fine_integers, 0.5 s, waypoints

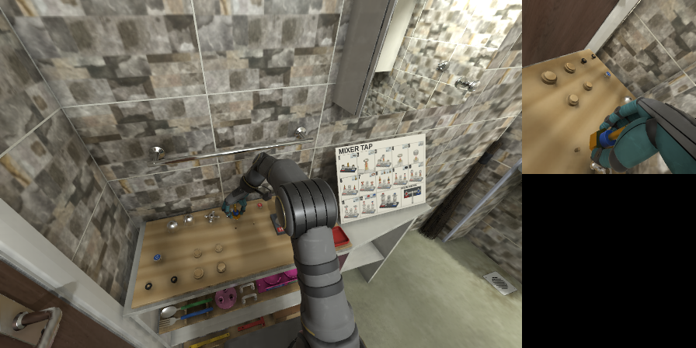R 511 92 99, 0 0 -100, 5 100 0, 23, tips 12 22 104, 20 58 106, 5 58 105. Camera 23 136 668, 75 -21 -63, -27 -96 0
51093,9193,9914,-797,-31387,23,2327,1230,2220,10415,2050,5772,10563,500,5841,10492

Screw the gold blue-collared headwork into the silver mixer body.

50416,777,19028,-3340,-31254,40,860,1342,3573,10070,1938,4971,10366,541,5320,10339
